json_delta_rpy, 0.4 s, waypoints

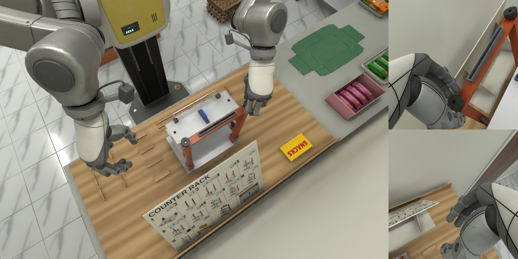R 632 -253 1244, 2 33 -94, 53 -80 -27, 37, tips 14 24 134, 26 77 136, 7 78 135, -11 43 71. L 644 114 1132, -1 1 -100, -86 50 1, 33, tips 15 -26 134, 25 -75 136, 7 -75 135, -11 -43 71. Base. Camera 832 -191 1701, -33 19 -92, 54 84 -2

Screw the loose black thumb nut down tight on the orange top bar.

{"right": {"position": {"x": 0.6, "y": 1.7, "z": 0.0}, "thumb": {"thumb_x": -0.1, "thumb_y": 0.1, "thumb_z": 0.0}, "index": {"index_x": 0.0, "index_y": 0.2, "index_z": -0.4}, "middle": {"middle_x": -0.1, "middle_y": -0.7, "middle_z": -0.4}, "ring": {"ring_x": 0.0, "ring_y": -0.5, "ring_z": -0.4}}, "left": {"position": {"x": 1.5, "y": 0.3, "z": -0.6}, "rotation": {"roll": -0.1, "pitch": -0.4, "yaw": 46.0}, "thumb": {"thumb_x": -0.1, "thumb_y": -0.1, "thumb_z": 0.0}, "index": {"index_x": 0.0, "index_y": -0.1, "index_z": 0.0}, "middle": {"middle_x": 0.1, "middle_y": 0.0, "middle_z": 0.0}, "ring": {"ring_x": 0.0, "ring_y": -0.5, "ring_z": -0.1}}}
